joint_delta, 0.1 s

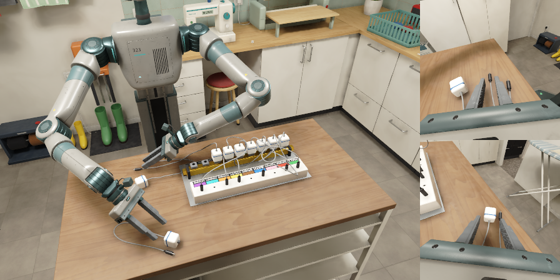R joints 64 31 -70 70 86 -45 154, 824 -117 63, 42 57 -70, 80 -60 0, 57. L joints 72 26 -108 110 -88 19 -32, 439 -123 40, -15 -81 -57, -98 19 0, 28. Torso joints 770. Base. Camera 1502 -71 949, -77 18 -62, 27 96 -5

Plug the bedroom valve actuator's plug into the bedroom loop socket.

R500500500499500500500500 L487470493478464488532500 B500500500
